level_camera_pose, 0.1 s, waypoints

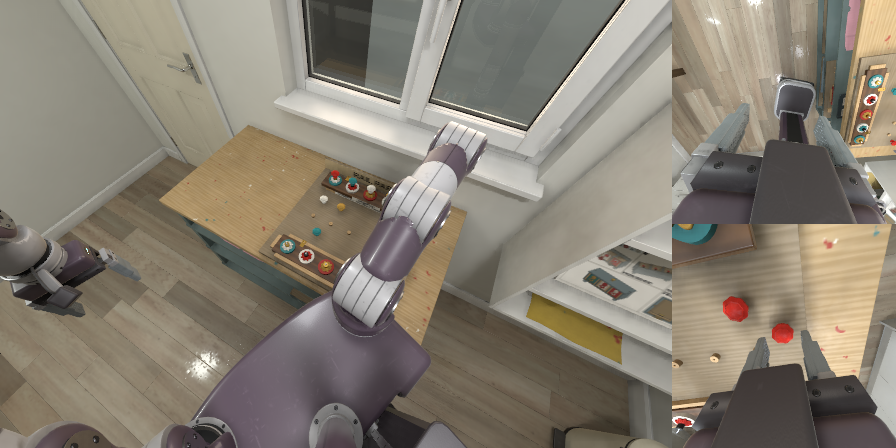R 271 824 437, 0 100 0, 87 0 -49, 47. L -452 488 157, 0 100 0, 73 0 68, 94. Base. Head -43 57. Camera 900, 0 84 54, 100 0 0
R568706359500600500587500451047 L387622289500600500573500568094 B500500500 E500500

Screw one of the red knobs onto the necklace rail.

R568714360 E502500
